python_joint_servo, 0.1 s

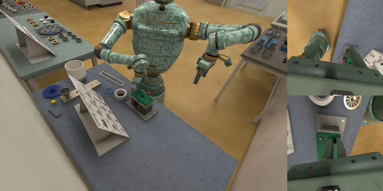R joints 74 19 -78 104 111 -122 -136, 426 -40 142, 0 0 -100, -98 20 0, 11. L joints 133 60 -113 113 -108 110 -107, 435 300 328, 0 0 -100, 86 -51 0, 81. Torso joints 307. Base. Camera 1089 104 792, -68 -11 -73, -23 97 7
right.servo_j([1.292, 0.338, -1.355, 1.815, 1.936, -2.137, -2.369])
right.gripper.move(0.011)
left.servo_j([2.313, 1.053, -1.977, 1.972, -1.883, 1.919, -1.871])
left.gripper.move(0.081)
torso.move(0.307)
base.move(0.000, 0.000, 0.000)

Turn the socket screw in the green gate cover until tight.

right.servo_j([1.327, 0.346, -1.398, 1.817, 1.930, -2.081, -2.050])
right.gripper.move(0.000)
